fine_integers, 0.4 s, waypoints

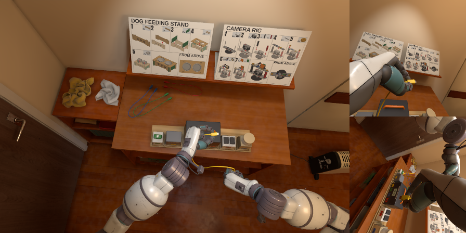R 634 -300 1121, 46 -38 -80, 59 80 -4, 3, tips 23 42 153, 24 75 155, 9 56 79. L 813 -244 1229, 3 -80 -60, -94 18 -29, 0, tips 22 -44 153, 24 -72 155, 9 -56 79. Base. Camera 589 18 2181, 35 -14 -93, -35 -94 1
63404,-30003,112059,7751,24066,-3055,310,2263,4219,15328,2416,7536,15484,902,5602,7868,81281,-24418,122879,14155,-19862,10291,0,2222,-4396,15267,2442,-7179,15495,867,-5554,7907,0,0,0

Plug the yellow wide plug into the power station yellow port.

63481,-30073,112051,7795,24078,-3051,0,2471,5331,15020,2569,6453,15160,903,5505,7945,81344,-24564,122807,14236,-19797,10249,47,2622,-6761,14400,2818,-4804,14551,865,-5506,7932,-5669,4597,484
